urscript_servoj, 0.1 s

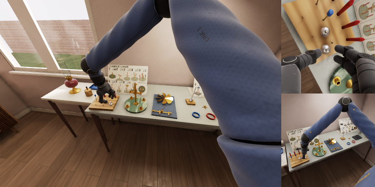R joints 128 -5 -128 99 -50 10 -129, 787 176 898, 36 -2 -93, 72 -63 29, 31, tips 0 -28 176, 15 26 178, -15 26 178. Torso joints 542. Base. Head -7 34. Camera 143 -12 1376, 82 -10 -57, -12 -99 0
servoj([2.2262, -0.0916, -2.2277, 1.7268, -0.8792, 0.1807, -2.2480])
rq_move(203)
set_thumb([0.000, -0.028, 0.176])
set_index([0.015, 0.026, 0.178])
set_middle([-0.015, 0.026, 0.178])
set_torso([0.542])
set_base([0.000, 0.000, 0.0000])
set_head([-0.1247, 0.6000])

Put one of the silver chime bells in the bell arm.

servoj([2.2027, -0.0975, -2.2411, 1.7134, -0.8711, 0.1640, -2.2543])
set_base([0.000, 0.000, -0.0003])
